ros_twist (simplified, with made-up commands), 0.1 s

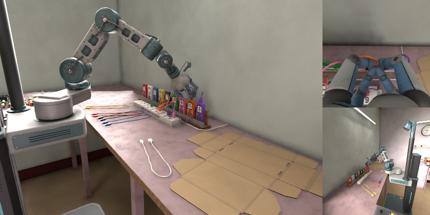R 693 -114 144, 66 -2 -75, -54 -71 -45, 5, tips 0 -16 155, 17 0 156, 0 8 151, -9 0 152. Base. Camera -42 -921 416, 54 79 -30, 83 -56 1

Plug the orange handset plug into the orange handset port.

twist: {linear: {x: 0.000, y: 0.000, z: 0.000}, angular: {x: 0.00, y: 0.00, z: 0.00}}
gripper: {position: 0.000}
thumb: {thumb_x: 0.000, thumb_y: 0.000, thumb_z: 0.000}
index: {index_x: 0.000, index_y: 0.000, index_z: 0.000}
middle: {middle_x: 0.000, middle_y: 0.000, middle_z: 0.000}
ring: {ring_x: 0.000, ring_y: 0.000, ring_z: 0.000}
cmd_vel: {linear: {x: 0.000, y: 0.000}, angular: {z: 0.00}}
